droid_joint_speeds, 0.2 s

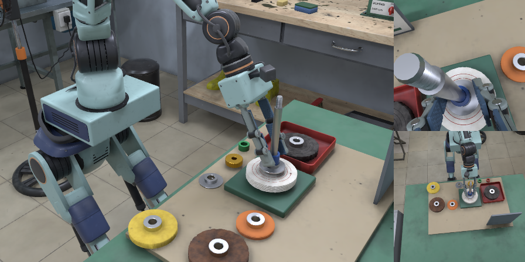R joints 34 16 40 117 -28 23 26, 575 4 110, 50 0 -86, -1 -100 0, 43. Torso joints 289. Base. Camera 922 -691 630, -53 67 -53, 78 62 0

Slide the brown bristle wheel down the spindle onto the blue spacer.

[0.02, -0.02, 0.03, -0.01, 0.03, 0.02, -0.03, 0.68, 0.000, 0.000, 0.000, 0.00]
